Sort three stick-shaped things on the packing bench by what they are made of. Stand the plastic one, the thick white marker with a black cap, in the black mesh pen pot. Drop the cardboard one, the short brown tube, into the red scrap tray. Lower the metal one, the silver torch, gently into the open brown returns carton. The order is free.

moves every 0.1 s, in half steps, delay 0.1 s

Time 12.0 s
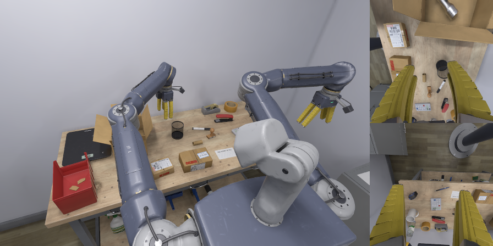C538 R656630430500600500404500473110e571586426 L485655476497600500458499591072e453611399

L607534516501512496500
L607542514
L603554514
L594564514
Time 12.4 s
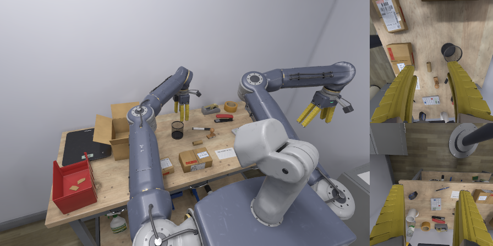C538 R656630430500600500404500473110e571586426 L508662479500600500465500594072e470617404

L584574512
L575584510
L561590508e558562505
L546590507e547562501
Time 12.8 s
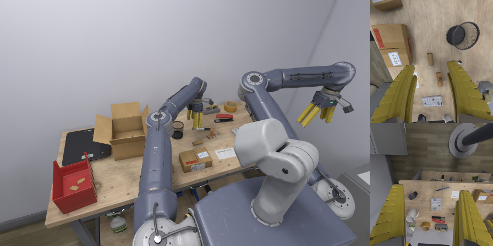C538 R656630430500600500404500473110e571586426 L525679481500600500465500594072e485627406

L531586504e534556497
L519576502
L509564502
L502552502
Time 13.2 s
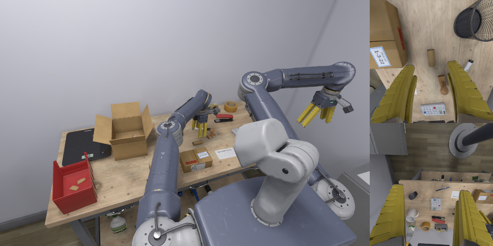C538 R656630430500600500404500473110e571586426 L531696482500600500465500594072e491637406

L500530500
hold
hold
hold
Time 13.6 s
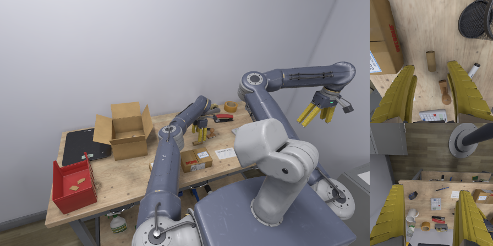C538 R656630430500600500404500473110e571586426 L531701482500600500465500594072e491640405

L500500500
L500514500500500500476
L500540498
L500558498
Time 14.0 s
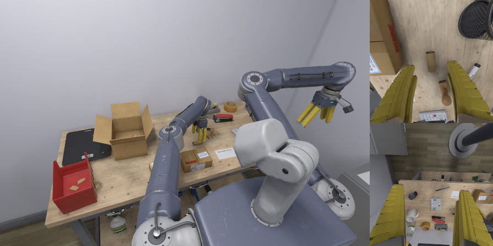C538 R656630430500600500404500473110e571586426 L531705482500600500465500594072e492642405

L500558498
L500546498
L498536498
L498524500500502500500
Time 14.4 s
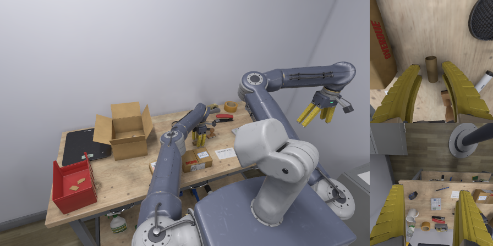C538 R656630430500600500404500473110e571586426 L531715481500600500465500594049e493647404

hold
hold
hold
L500500500500500500471
hold
